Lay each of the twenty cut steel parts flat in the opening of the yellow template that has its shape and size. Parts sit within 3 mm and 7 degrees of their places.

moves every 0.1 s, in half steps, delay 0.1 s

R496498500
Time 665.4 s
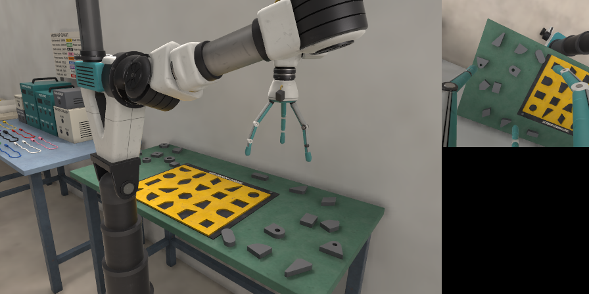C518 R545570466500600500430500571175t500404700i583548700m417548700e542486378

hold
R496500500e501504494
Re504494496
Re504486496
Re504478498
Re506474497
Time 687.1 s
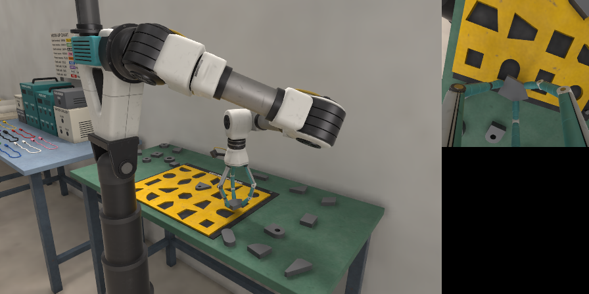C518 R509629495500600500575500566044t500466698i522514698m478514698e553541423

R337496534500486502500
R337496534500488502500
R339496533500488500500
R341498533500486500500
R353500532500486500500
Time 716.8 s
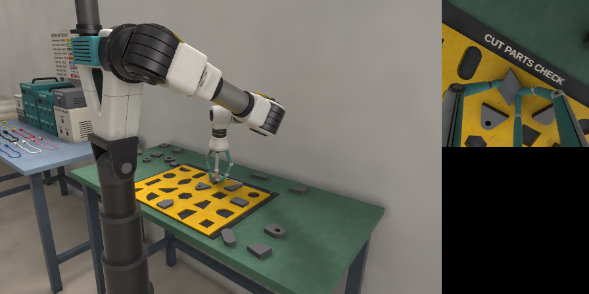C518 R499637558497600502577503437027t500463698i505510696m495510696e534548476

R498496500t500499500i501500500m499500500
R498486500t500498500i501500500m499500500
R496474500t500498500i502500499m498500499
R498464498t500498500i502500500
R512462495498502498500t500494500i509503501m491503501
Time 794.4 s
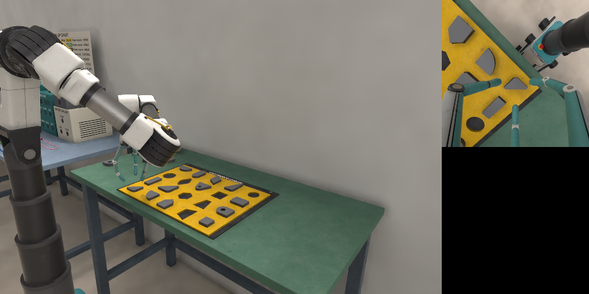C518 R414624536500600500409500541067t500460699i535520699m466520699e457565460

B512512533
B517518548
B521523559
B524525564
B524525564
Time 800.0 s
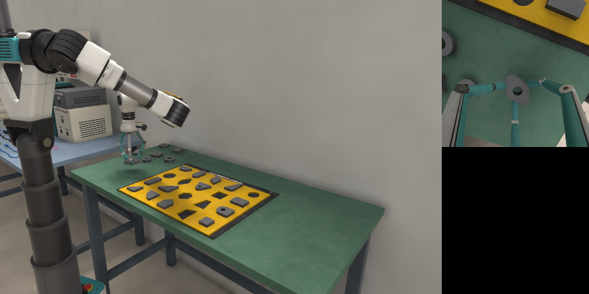C518 R405629591499600500431500428044t500473697i528516699m477513698e463552523

R646496416500454498500
R646496416498454500500
R648494416498454500500
R648496416498454500500
R646496418500456498500i472485491m522494494
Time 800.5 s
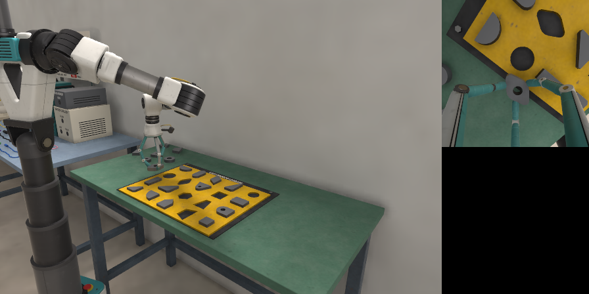C518 R432629575499600500455499411044t500473697i529515699m478513698e475534497

R637498423500458498500
R620502433502462498500
R591510448500472498500
R562516463500480500500
R532522478
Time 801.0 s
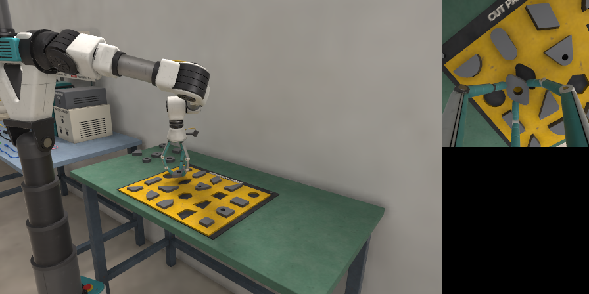C518 R458630562500600500480500402044t500474697i529516699m478514698e478521482

R513522491
R502516496502498498500t501514497i472484490m523494493
hold
hold
hold
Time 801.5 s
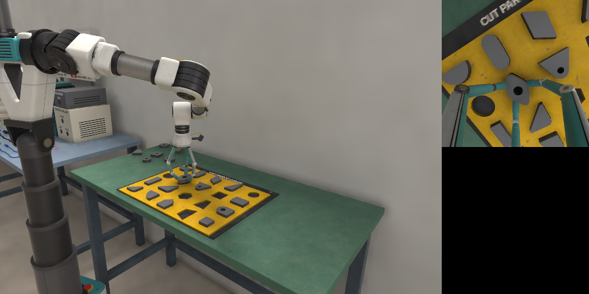C518 R461634560500600500484500401044t500474698i529516699m478514698e478522482

hold
R496496500500502500500
R496498498500506500500t501513497i471485490m522494494
R496502498498508500500
R496506498
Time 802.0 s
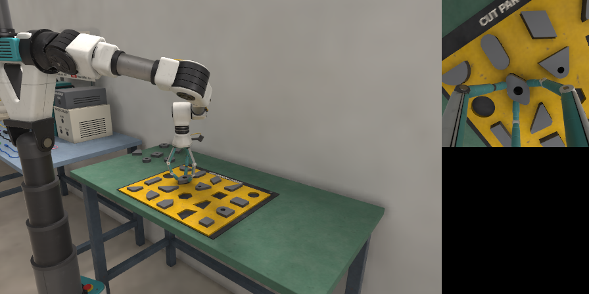C518 R461635560500600500481500402044t500474698i529516699m478515698e478522482

R496510498500504500500
R498510498
R498510498t501512497i471485490
hold
hold
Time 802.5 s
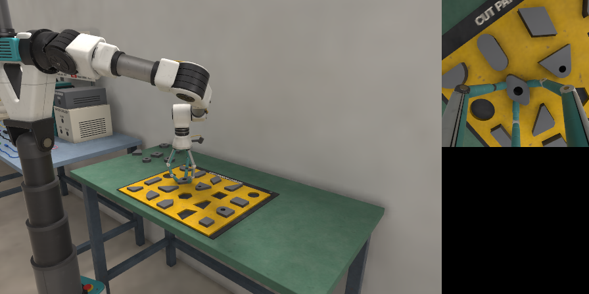C518 R461637560500600500480500402044t500474698i529517698m478515698e477523483

R498496498
hold
hold
hold
hold
Rt501511497m521494493
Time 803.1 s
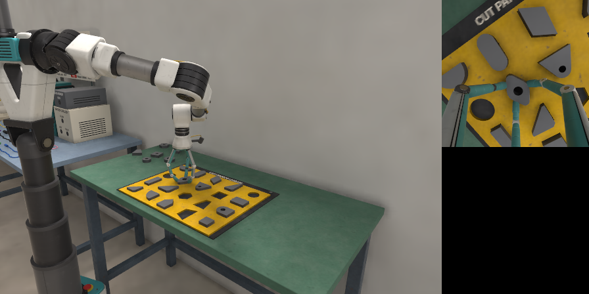C518 R461637560500600500480500402044t500474698i528517698m477515698e478523482

R496498498t501506499i484492496m512497497
R496496498t500501500i498499500m501500500
R496492498t500499500i501500500m499501500
R498484498t500499500i501501500m499501500
R498476500t500498500i501501500m499501500
R498466500t500498500i501501500m498501500
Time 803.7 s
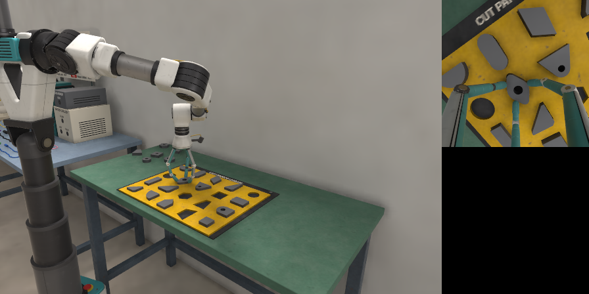C518 R461634560500600500480500402049t500472698i531518699m475516699e478522482

R495464507500498500500t500490500i507504500m492505500
R490468519500494500500t500484501i512506501m486507501
R478474543500488500500t500481502i515508501m483509501
R466482574500478500500t500485501i511506500m486507500
R453486608500468500500t500491500i505503500m492504500
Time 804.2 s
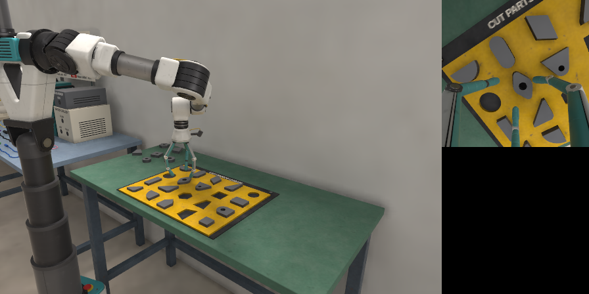C518 R458629568500600500488500401092t500449700i547527700m456526699e478524485

R444492635500460500500i501500500
R436494654500454500500i499500500
R433496660500452498500
R431498662500452498500
R431500664500452498500
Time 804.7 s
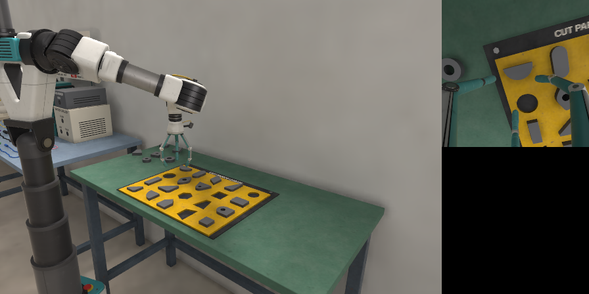C518 R445629600499600499520500402094t500446699i547527700m454527699e472540513

R432504658502452498500
R437510645502456498500
R448514620502464498500
R461516587502474500500
R476514555502482500500
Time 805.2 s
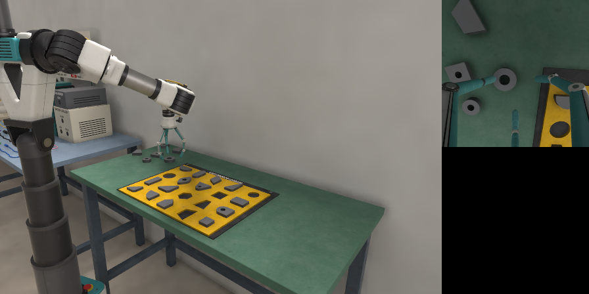C518 R435632625500600499544499410094t500446699i547527700m454527699e459546540

R487508526
hold
hold
hold
hold
R498516500t500503500i498499500m502499500
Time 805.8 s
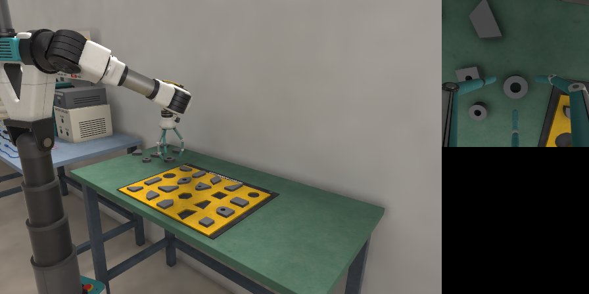C518 R433633628500600500548500412094t500446699i546527700m454527699e457546543

R500534500t500508500i493496500m507496500
R498534500t500512500i490494500m510494500
Rt500512500i490494500m510494500
Rt500512500i490494500m510494500
Rt500511500i490494500m510494500
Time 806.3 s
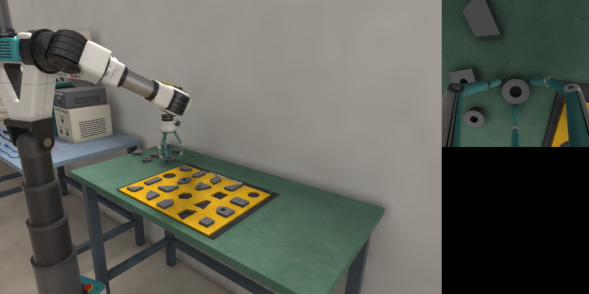C518 R433638628500600500548500412065t500462699i534520700m466520700e455548544

Rt500504499i494496499m506497499
R498494498t500516496i480488494m520488494
R498484498t500528492i466480488m534480488
R498468496t500535489i458476483m542476483
R501456486502498500500t500533489m541476483
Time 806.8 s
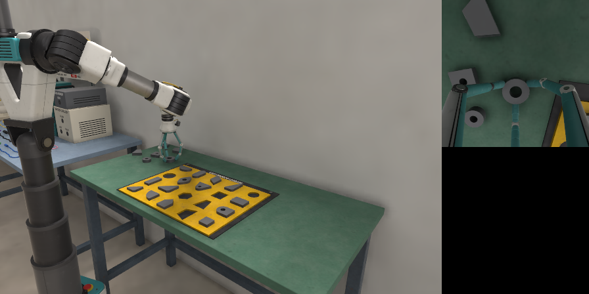C518 R434637628500600500548500412051t500469698i528517699m472516699e456547543

R503452470500496500500t500531490i461477484m539477484
R507456437500490500500t500529491i462477485m537477485
R512462406500486500500t500528492i463477486
R517474374500480500500
R521486353500476500500
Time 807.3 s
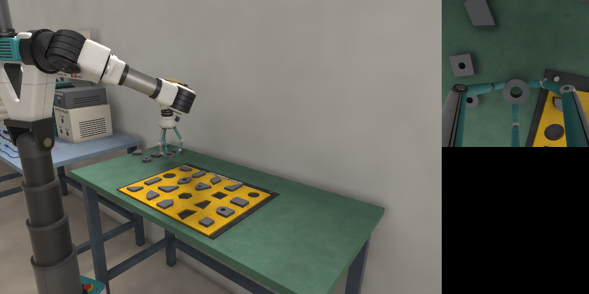C518 R436629612500600501556501417051t500470698i528517699m472517699e465543531

R523492343498474500500
R523496341498472500500t500527492i463478486m536477486
R520498349498474500500
R516502366498478500500
R511510398498484500500
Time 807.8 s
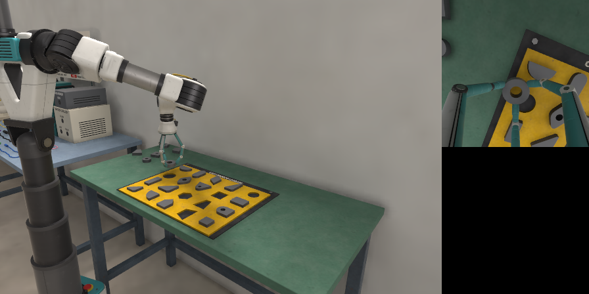C518 R442629581500600501570500428051t500469698i528517699m472517699e475535504

R506518429498488500500
R502524462
R500524482
R497516494
hold
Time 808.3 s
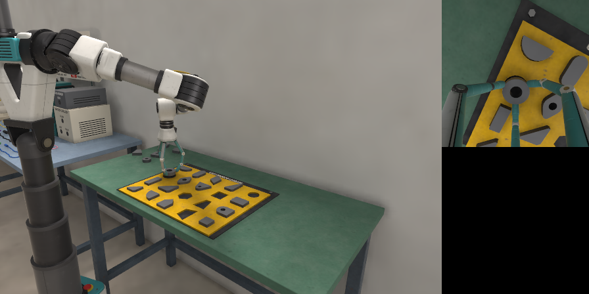C518 R443634575500600500573500431051t500469698i528517699m472517699e476533497

hold
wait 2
R498498498
R498500498
R498504500
R496508500
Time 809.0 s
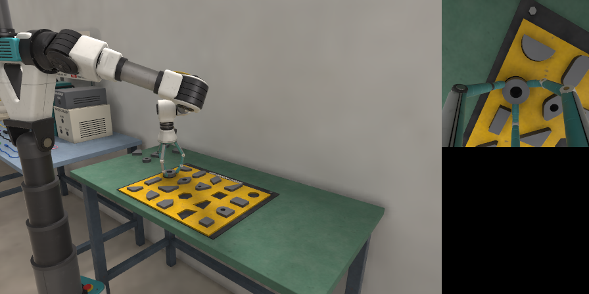C518 R443635575500600500573500431051t500469698i528517699m472517699e476533497

R496510498
R496510498
R498510498
hold
R498496500
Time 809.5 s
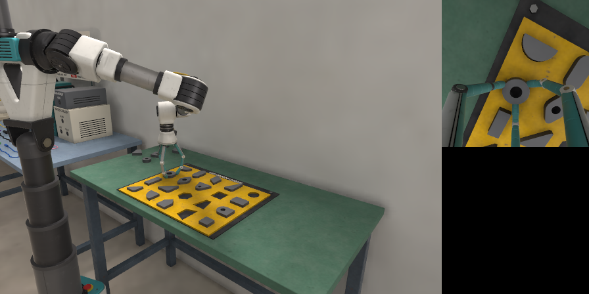C518 R442637575500600500573500431051t500469698i528517699m472517699e475534498

hold
hold
R498496498
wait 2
Rt500525493i467479487m534480487
R498494498t500511498i485490496m516491496
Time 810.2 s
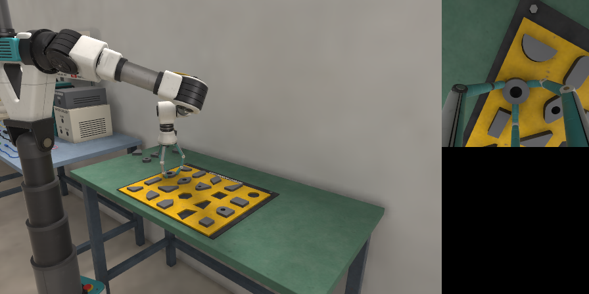C518 R443637575500600500573500431051t500469698i528517699m472516699e475534498

R498488498t500499500i500500501m500500501
R496480498i501501500m499500500
R496468498t500499500m498500500
R496462500t500499500i501501499m499501499
R491466509t500494500i505503500m495503500
